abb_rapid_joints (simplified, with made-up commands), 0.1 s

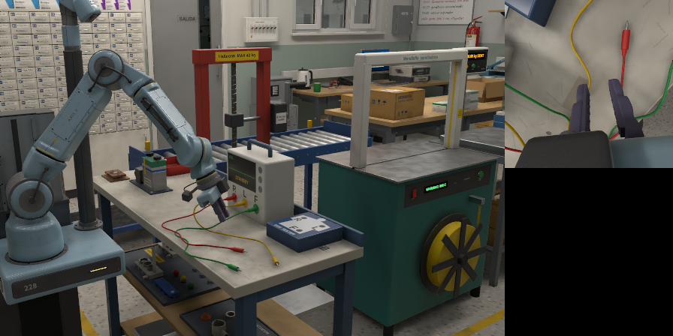R joints -83 31 -35 113 34 21 -26, 366 441 81, 31 30 -90, 67 -74 -1, 23. Torso joints 507. Base. Camera 1550 -263 587, -80 54 -26, 56 83 0
MoveAbsJ [-83.4,31.5,-34.6,113.3,34.2,21.1,-26.3], v10, fine, tool0;
g_MoveTo 22.7;
Set_torso [507.3];
Set_base [0.0,0.0,0.0];

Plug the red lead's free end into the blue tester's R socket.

MoveAbsJ [-80.5,35.2,-36.6,111.1,36.0,21.3,-22.5], v300, fine, tool0;
